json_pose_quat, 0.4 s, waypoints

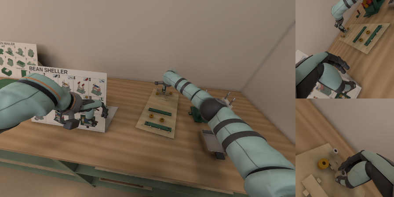R 747 -314 38, 0 0 -100, 93 -38 0, 10, tips 13 28 104, 20 50 106, 5 51 105. L 460 85 162, 0 0 -100, -76 65 0, 30, tips 12 -18 105, 20 -61 105, 5 -61 105. Base. Camera 176 -23 476, 75 -22 -63, -24 -97 4
{"right": {"position": [0.747, -0.314, 0.038], "rotation": [0.001, 0.830, 0.558, -0.001], "gripper": 0.010, "thumb": [0.013, 0.028, 0.104], "index": [0.020, 0.050, 0.106], "middle": [0.005, 0.051, 0.105]}, "left": {"position": [0.460, 0.085, 0.162], "rotation": [0.001, 0.421, -0.907, 0.001], "gripper": 0.030, "thumb": [0.012, -0.018, 0.105], "index": [0.020, -0.061, 0.105], "middle": [0.005, -0.061, 0.105]}, "base": [0.000, 0.000, 0.000]}

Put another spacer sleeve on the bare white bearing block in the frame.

{"right": {"position": [0.731, -0.330, 0.118], "rotation": [0.001, 0.826, 0.563, -0.002], "gripper": 0.000, "thumb": [0.013, 0.035, 0.102], "index": [0.019, 0.045, 0.104], "middle": [0.005, 0.046, 0.104]}, "left": {"rotation": [0.002, 0.423, -0.906, 0.000], "thumb": [0.012, -0.019, 0.105], "index": [0.020, -0.060, 0.106], "middle": [0.005, -0.060, 0.105]}, "base": [0.000, 0.000, 0.001]}
